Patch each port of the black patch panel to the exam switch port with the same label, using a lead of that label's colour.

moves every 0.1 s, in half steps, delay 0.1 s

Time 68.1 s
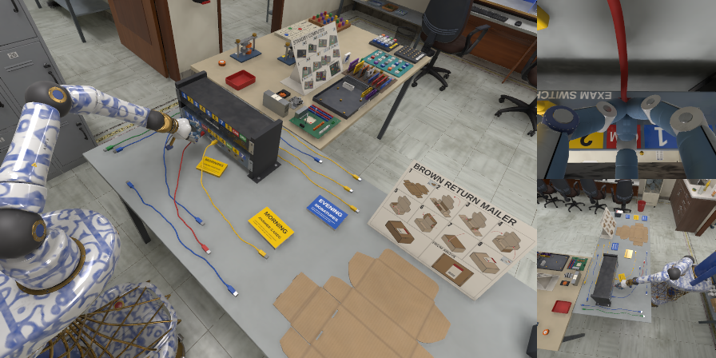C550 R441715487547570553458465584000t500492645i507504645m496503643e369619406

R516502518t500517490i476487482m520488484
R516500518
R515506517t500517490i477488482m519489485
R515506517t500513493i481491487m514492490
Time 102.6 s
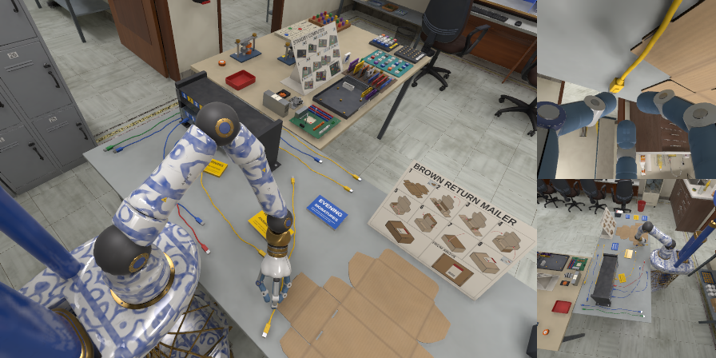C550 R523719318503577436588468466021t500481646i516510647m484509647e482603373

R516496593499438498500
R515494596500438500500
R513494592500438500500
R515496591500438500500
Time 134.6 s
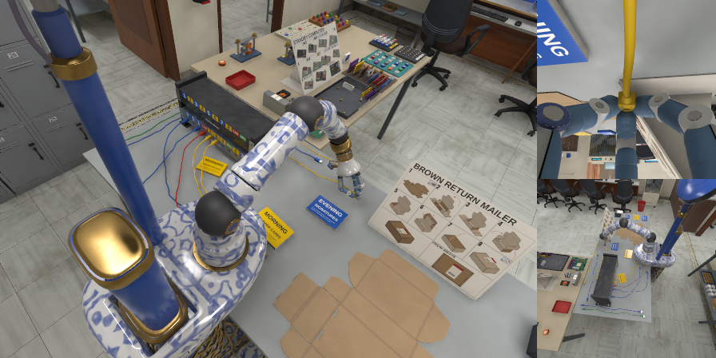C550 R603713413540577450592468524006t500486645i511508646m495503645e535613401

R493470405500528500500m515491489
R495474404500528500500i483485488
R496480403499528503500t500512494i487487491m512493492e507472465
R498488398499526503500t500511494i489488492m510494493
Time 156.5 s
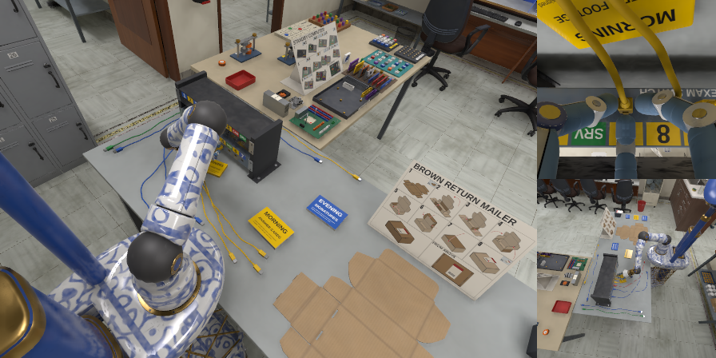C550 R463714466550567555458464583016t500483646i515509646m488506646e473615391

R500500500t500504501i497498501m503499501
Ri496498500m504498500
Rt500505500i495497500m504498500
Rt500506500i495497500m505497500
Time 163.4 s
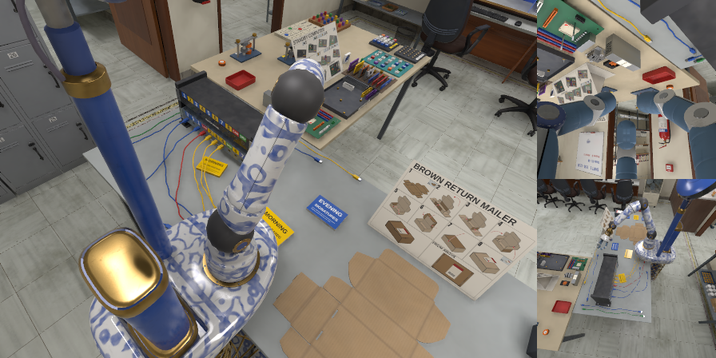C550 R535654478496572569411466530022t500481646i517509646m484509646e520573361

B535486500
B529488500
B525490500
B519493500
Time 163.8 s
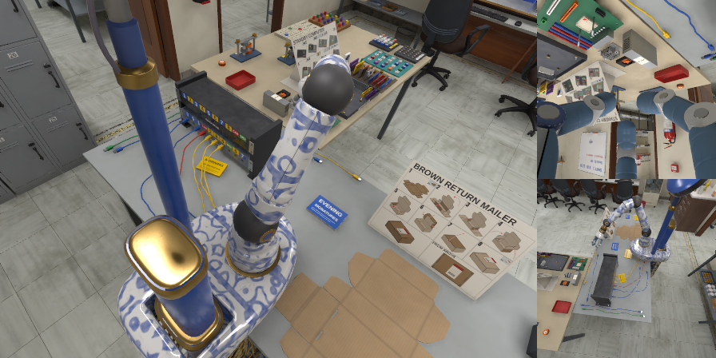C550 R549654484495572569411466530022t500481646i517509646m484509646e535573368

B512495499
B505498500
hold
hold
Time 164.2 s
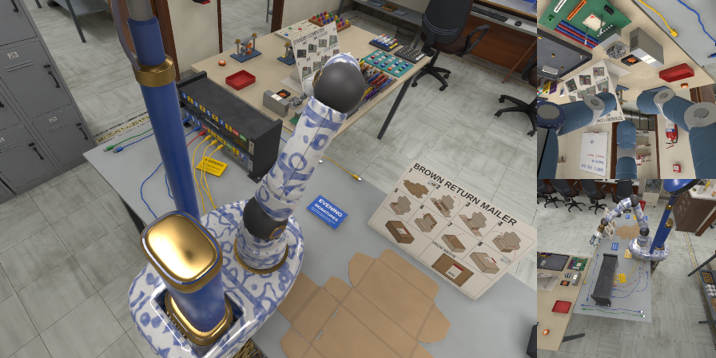C550 R553654486495572569411466530022t500481646i517509646m484509646e541573371

hold
hold
R505510497500496500500
R513526495500490500500
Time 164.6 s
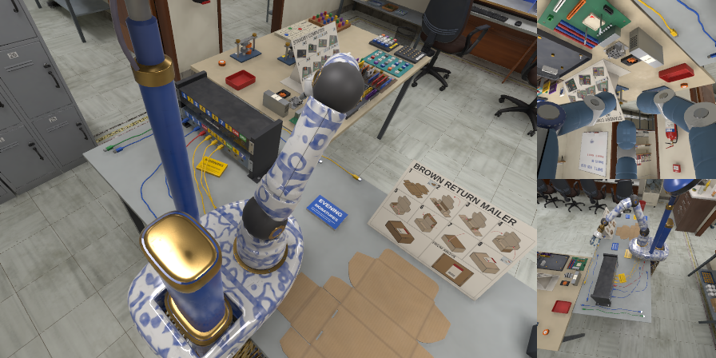C550 R553654486495572569411466529022t500481646i517509646m484509646e541573371

R529552492498482501500
R541574488497472499500
R550596484497464499500
R556610483496462500500
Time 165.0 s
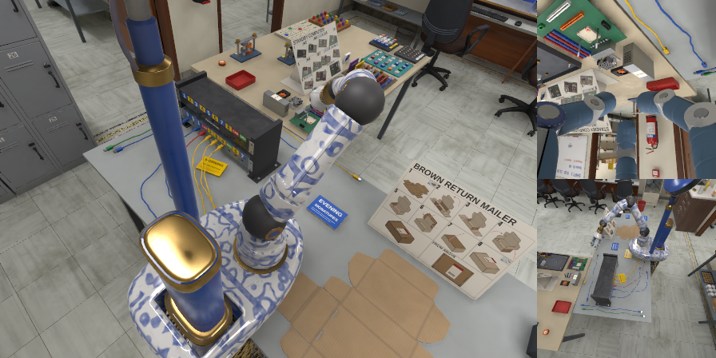C550 R559667484484573567407467514022t500481646i517509646m484509646e554580371

R558610482496462500500
R555610481497460499500
R555610481497460499500
R555612481496462497500e551608526
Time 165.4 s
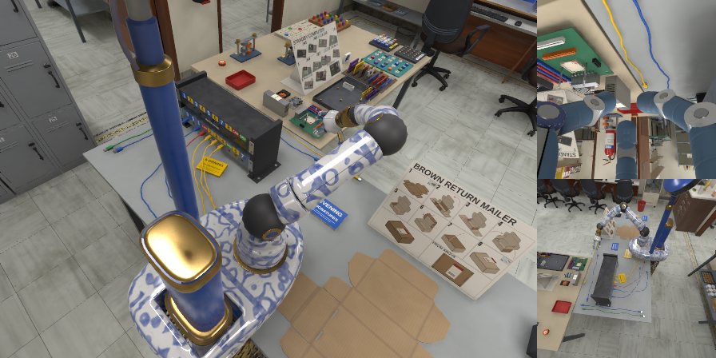C550 R571691480465574557407467487022t500481646i517509646m484509646e576602373

R548608484496464497500e534604532
R538602487498464496500
R525586492498470496500
R513568495496478497500
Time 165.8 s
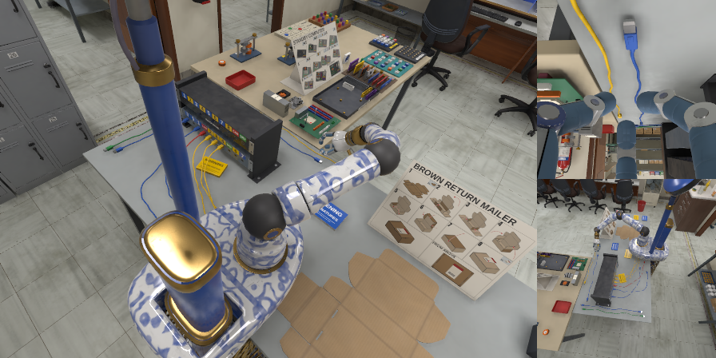C550 R580714476452576544413467462022t500481646i517509646m484509646e585626379

R504544500499486498500
R501526502499492498500
R500512500
hold
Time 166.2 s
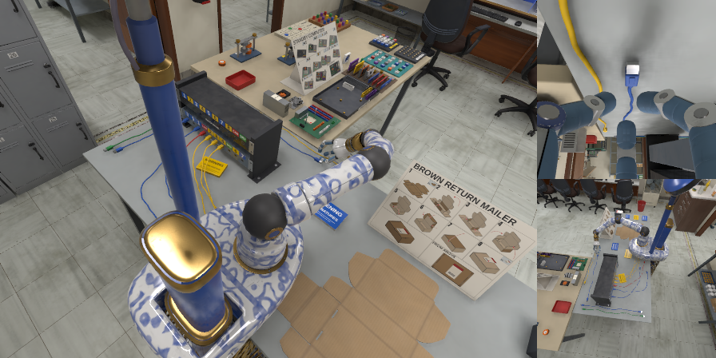C550 R581723476449577539417468454022t500481646i517509646m484509646e585637385

hold
hold
hold
R493504504
R485512505501502502500
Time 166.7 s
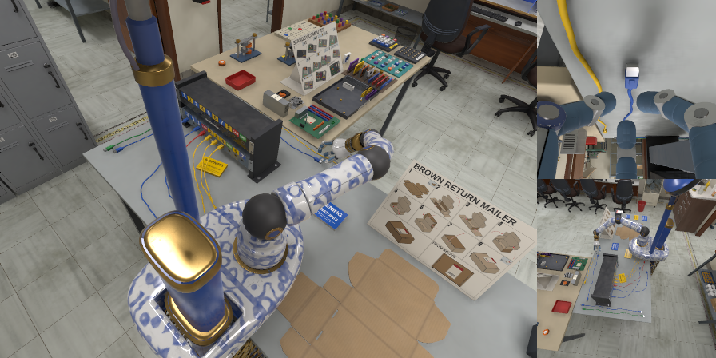C550 R581723476449577539417468454022t500481646i517509646m484509646e585637385

R477522507503504501500
R475526508
R485526505
R495526503
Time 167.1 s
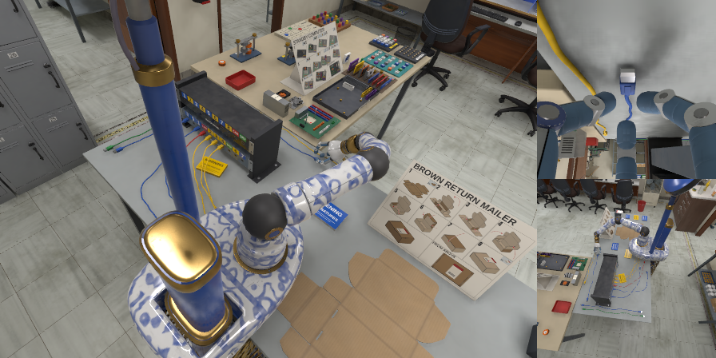C550 R577727478449576540416468456022t500481646i517509646m484509646e585639385

R500518500
R500512500
hold
hold
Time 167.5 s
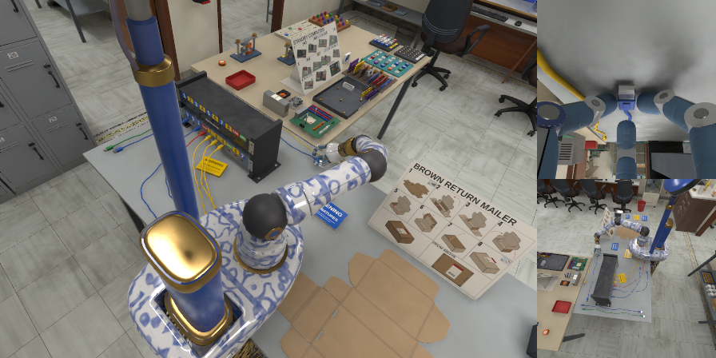C550 R576731478449576541416468455020t500482646i516510646m484509646e584642386

Rt500502501i497497500m504498500
hold
Rt500502501
Rt500497501i502500500m504498500
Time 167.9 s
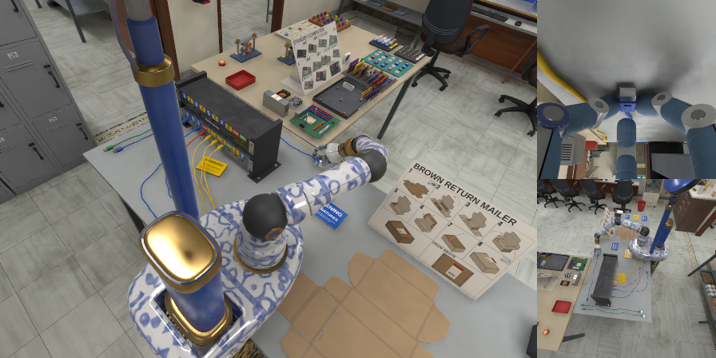C550 R576731478450576541416469455015t500485646i514509646m487508647e584642386

Ri502500500m504498500
Rm504498500
Rm504497500
Rm504497500
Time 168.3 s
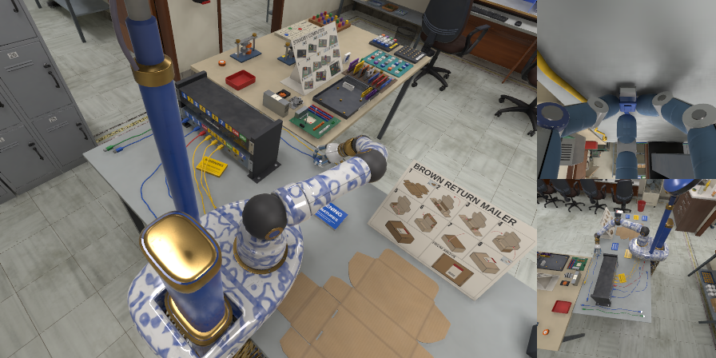C550 R576731478450576541416469455013t500485645i514509646m490506647e584642386

Rm504497500
hold
Rt500504499i494495497m508496495
Rt500508497i488492494m513493491
R499498498t500504499i494495497m507497495
R499488498m506497496
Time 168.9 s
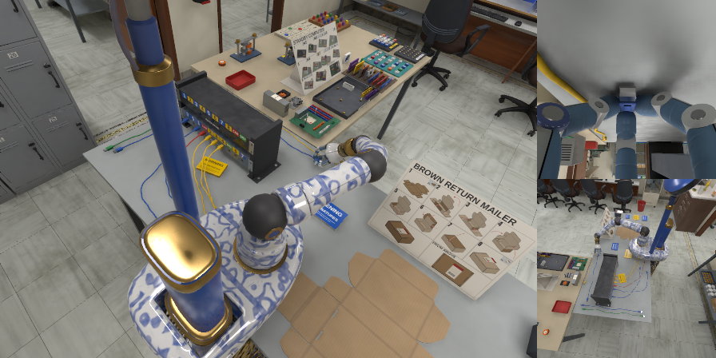C550 R576731478450576541416468455008t500486645i513508645m494503646e584642386

R500476500t500504498i494495497
R500466500t500506497i493494496
R500464500t500507496i492494495m505497497
R500464500t500508496i491493494m506496496
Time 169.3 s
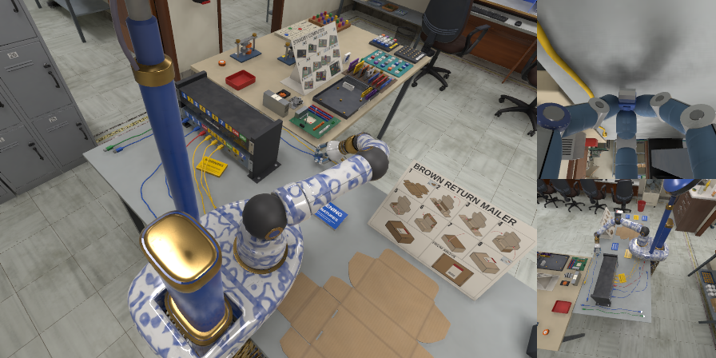C550 R576726478449576541416468456006t500486645i513508645m496502645e585638385

R500474500t500508496i490492494m507496496
R500488500t500509495i489491493m508495495
hold
hold
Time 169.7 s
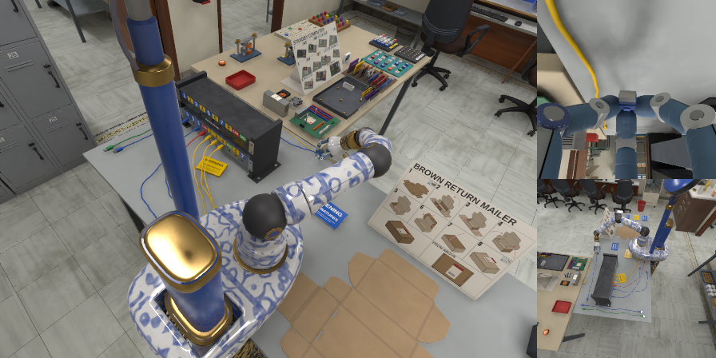C550 R576721478450576540416468456005t500486645i512508645m497502644e584635384

hold
R503494487500506500500
R507490474500512500500i489490493
R512482453500520500500
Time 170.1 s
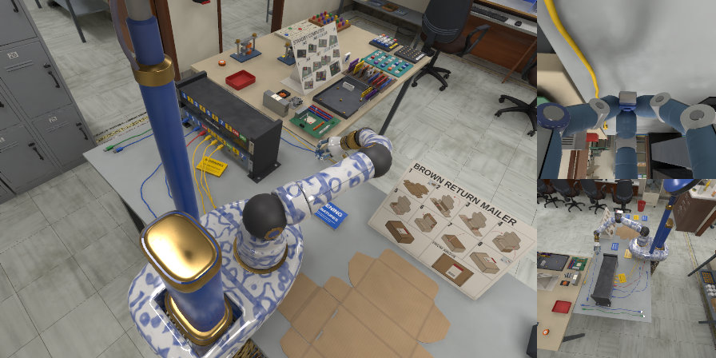C550 R576721477450576541416468457005t500486645i512508645m497502644e585634383

R517474437500526500500
R521468422500532500500i490489493m506496496
R522466415498534501500
R522466410499536503500
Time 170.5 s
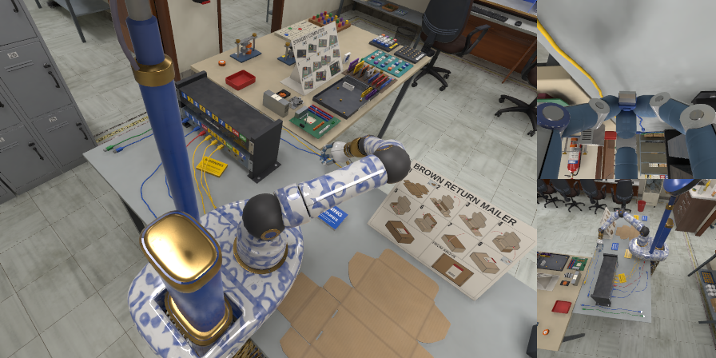C550 R580716465459576550409469474005t500486645i512508645m497502644e588622368

R522466410501536502500t501512494i487488491m508495495
R522466410500536500500t501513493i485487489m510494493
R522466410498536501500t501512494i487488491m507495495
R520474411499528503500t501513493i486487490m509494494
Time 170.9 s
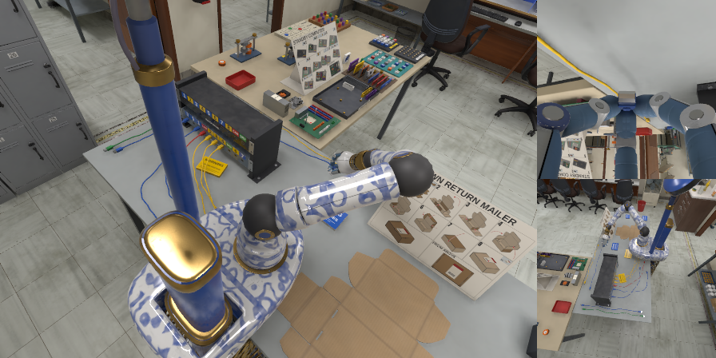C550 R585708445475576560405468500005t500486645i512507645m497501644e586608348

R518482412501522502500t501515492i484486488m511493492
R515492411500514500500t501515492e476480427
R514500408t501513494i487487491m507495495e475488430
R513504406498502501500t501514492i485486489m509493493e475496425
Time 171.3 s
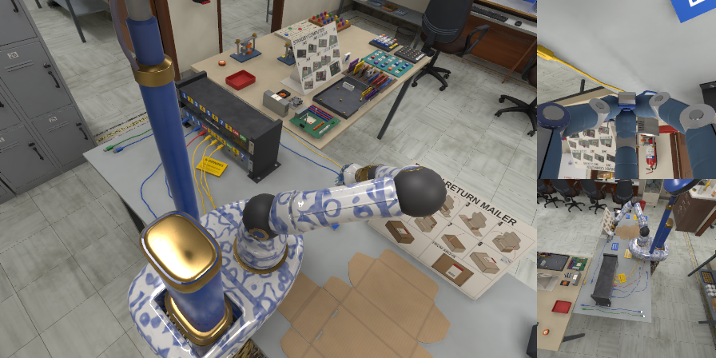C550 R590704426486576563407468518004t500486645i512507645m497501644e580600330

R513504402t501515492i484485488m510493493e473502421
R512504400t501515492e471508416
R513506402500500500500t501515492e469512417
R513506402500502500500e464514420
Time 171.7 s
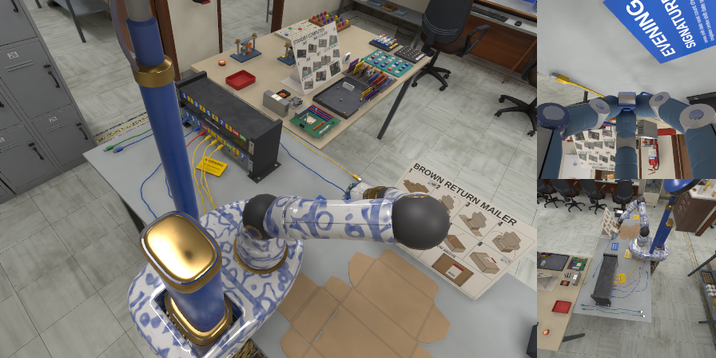C550 R592705405486576563407468519004t500486645i512507645m497501644e574601312

R511504407t501515491m509493493e461514428
R510504414e461520432
R512504422498502501500t501516491e464520442
R509504444
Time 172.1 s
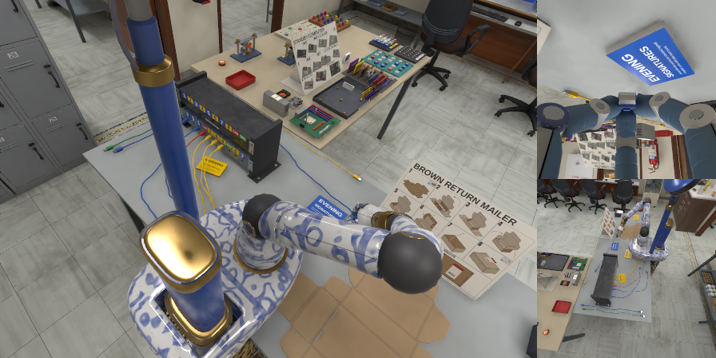C550 R595706384487576564407468520004t500487644i512507645m497501644e565604295

R504502464t501511495i489488492m501498499
R501502484t501511495
Rt501511494
Rt501512494
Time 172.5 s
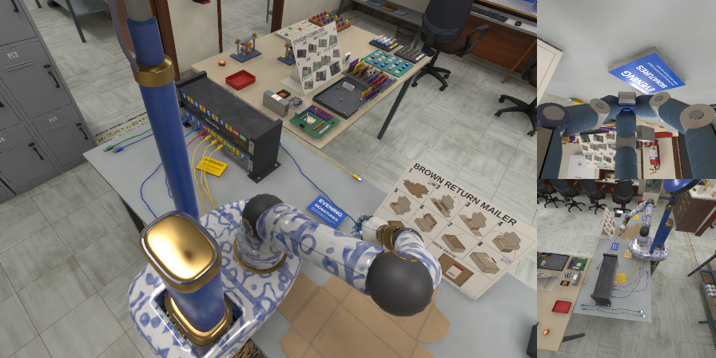C550 R596706375488576563408468521005t500486645i512507645m497501645e561606290

R501498502t501512493
hold
hold
hold
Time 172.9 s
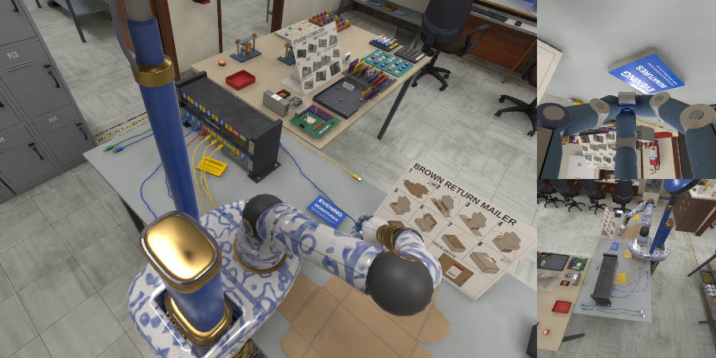C550 R596706375488576563408468521005t500486645i512507645m497501645e561606290

R499506485
R497512468t501512494i489487492e485516474
R496520444500498500500e474530457
R494526422500496500500e463542445
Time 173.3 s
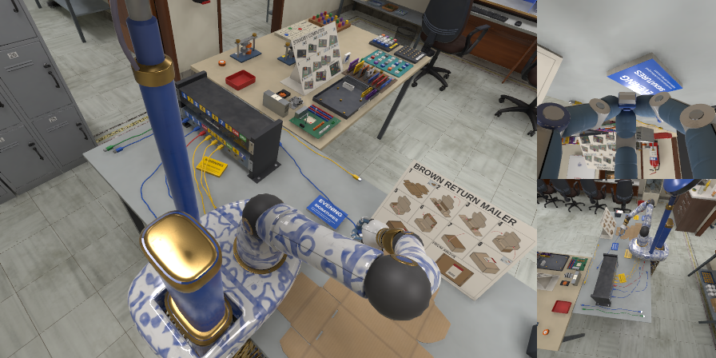C550 R596707372488576563408468521005t500486645i512507645m497501645e560608287

R490532411500496500500e458550443
R489534409t501513493i488486490m502497498e450554442
R491534408498496501500t501514492i486485488m504496497e452552450
R491534408t501516491i484483487m506495496e450554456
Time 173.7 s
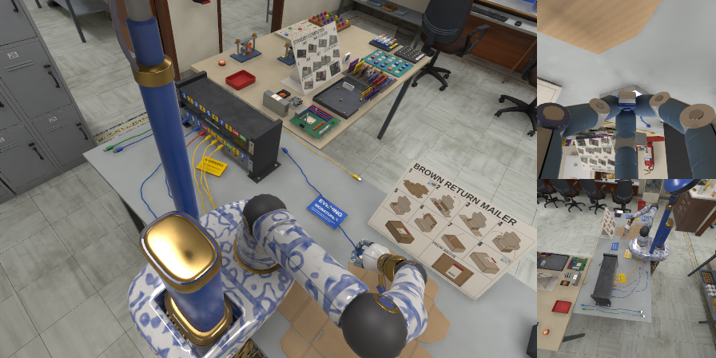C550 R594714354486576564407468518005t500486645i512507645m497501645e550618275

R491534408498496501500t501517490i484483486m507495495e451558460
R492532410t501517490e454556467
R493532416498496501500t501516491m506495496e460548475
R493532425t501515491e465550480
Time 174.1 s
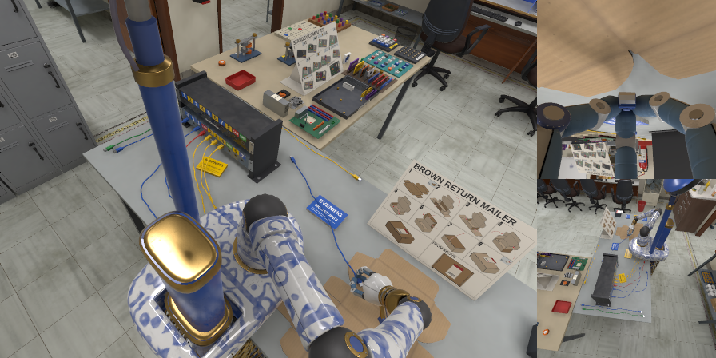C550 R592721334485576563407468516004t500487644i512507645m497501644e539631266

R494530440t501515491e475542486
R495528455500498500500t501515491
R498522474t501513493i486484489m503497498
R499512489t501510495i489487492m502499499
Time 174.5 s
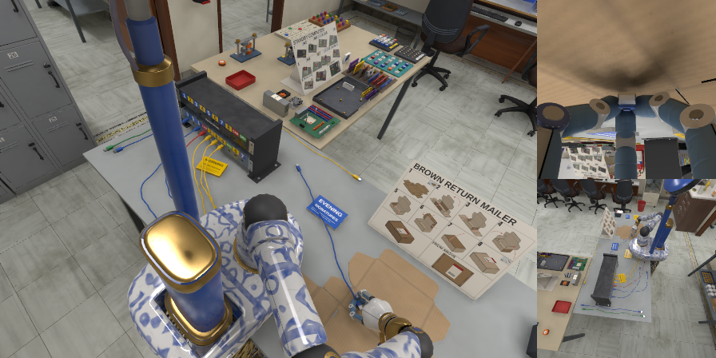C550 R591728320483576563407468515004t500486644i512507645m497501644e533640262

R501506497497498499500t501511494
Rt501513493i488486490m503498498
Rt501514492i486485489m505496497
Rt501516491i484483487m507495495
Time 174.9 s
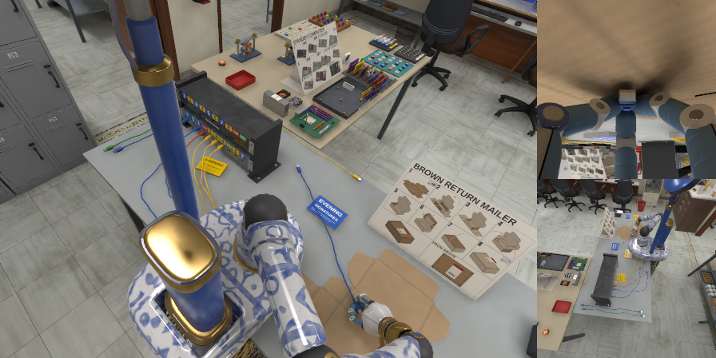C550 R591729319483576562406468514005t500486644i512507645m496502645e533641262

R500500500t501516491i483483486m508494495
Rt501516490
Rt501516491m507495496
Rt501515491
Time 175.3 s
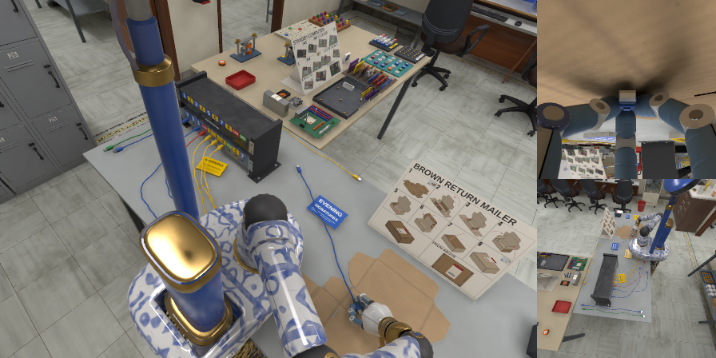C550 R591729319483576562406468514005t500487644i512507645m496501644e533641262

R500500500t501515492
Rt501515491m506495496
Rt501516491
Rt501516491
Rt501515491
R500500500t501515492i483482486m505496497
Rt501516491i483482485
Rt501516491
Rt501515491
Rt501509496i490491493m503498499
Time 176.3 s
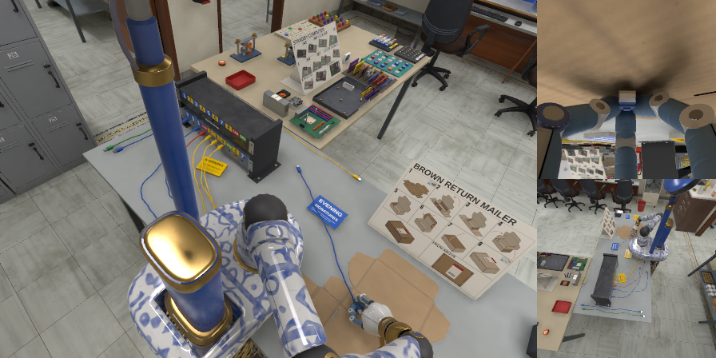C550 R591729318483576562406468514005t500487644i512507645m497501645e533640262

Rt500501500i499499500m501500500
Rt500499500i501500500m499500500
Rt500499500i501500500m498501500
Rt500498499i501500499m497501500
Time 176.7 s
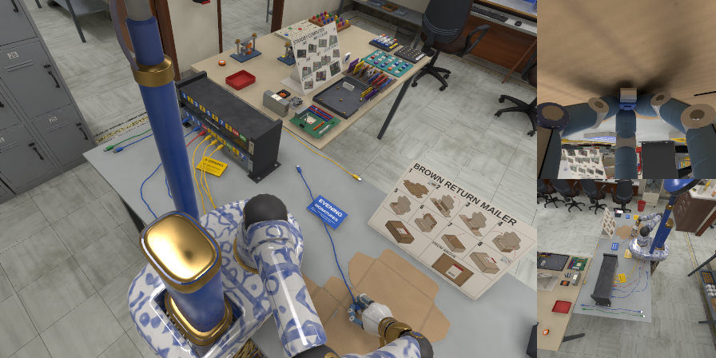C550 R591729318483577562406468514007t500485645i514509646m496501645e533640262

Ri501500499
Ri501500499m497501500
hold
R500492500m499501500
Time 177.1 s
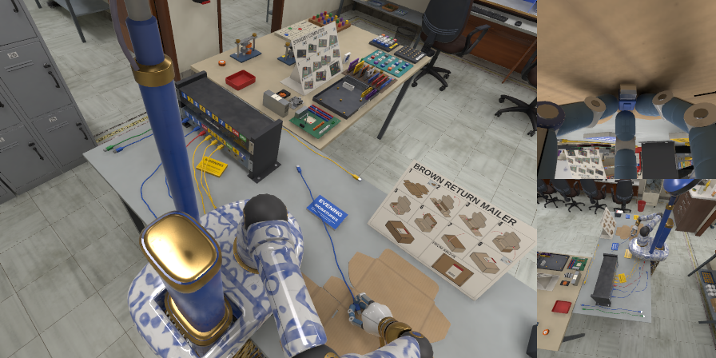C550 R591729318483577562406468514011t500483644i515509645m494502645e533640262

R501480502
R501470497
R503466489t500499501i500500501m494504501e490490498
R505472484t500499502i501500502m491506502e487498497
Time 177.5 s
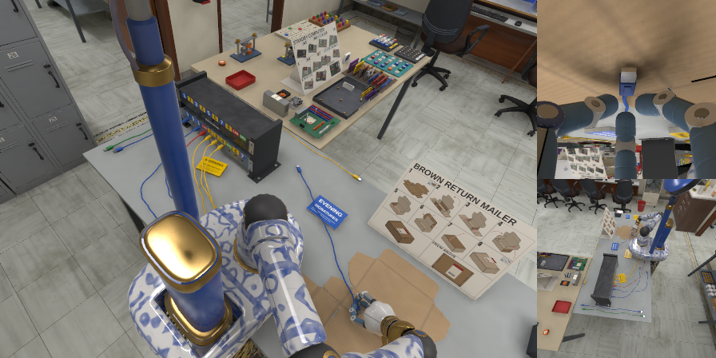C550 R591725318483577562406468514012t500483644i515509645m493503645e532638262

Rt500499502e495504498
Rt500499501i501500501
hold
R500500500m499501500
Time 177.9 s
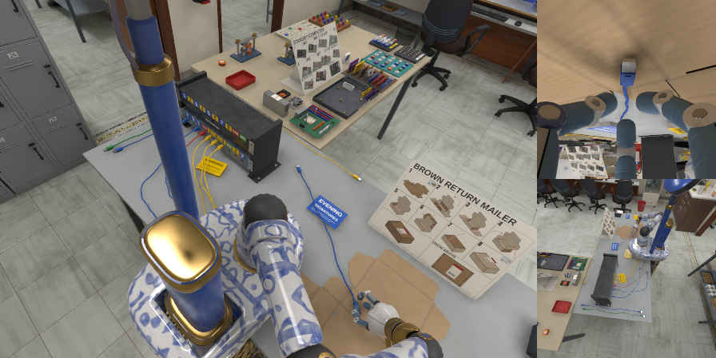C550 R592722316483577562406468514020t500482646i516509647m485509646e531638262

R500498500498504501500
R498496501493508499500
R498494505485516497500
R500490509478528496500
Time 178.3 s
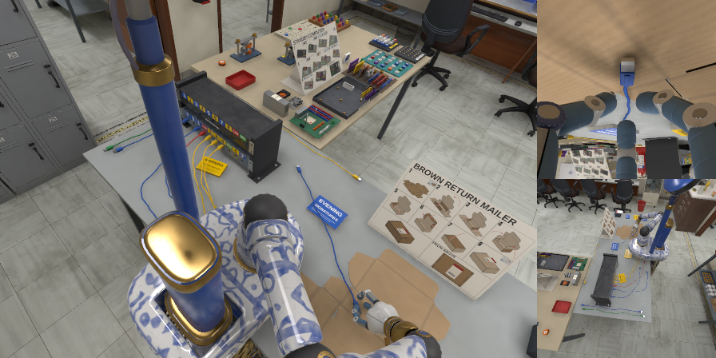C550 R592722316486579560407469519021t500481646i516509647m484509646e530636262

R502488521476540497500
R506490542483548497500
R509492563493556499500
R513492579504560498500
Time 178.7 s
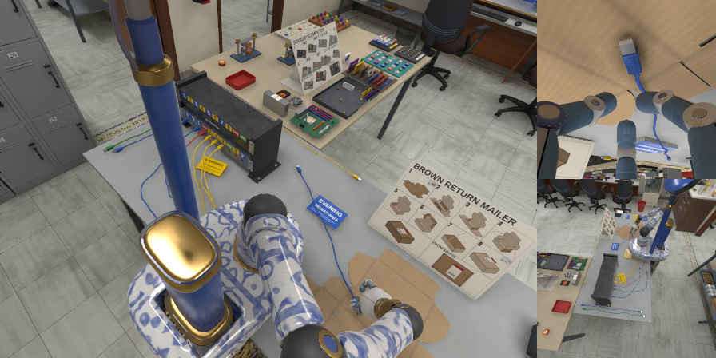C550 R593720323505587549418476552021t500481646i516509647m484509646e528621265

R518494588508560498500
R526496595506560499500
R533496595503558501500
R538492588497552504500e628394690
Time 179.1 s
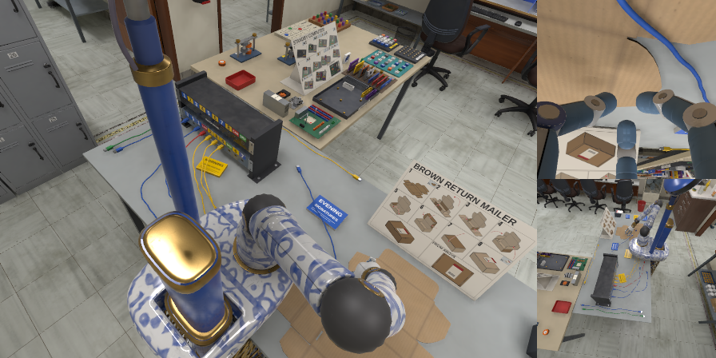C550 R598720342526586544448473581021t500481646i516509647m484509646e541604278

R541490580491548505500e597424691
R538490584488550508500e568446687
R530492595488554513500e544460693
R512492606494556510500e515472688
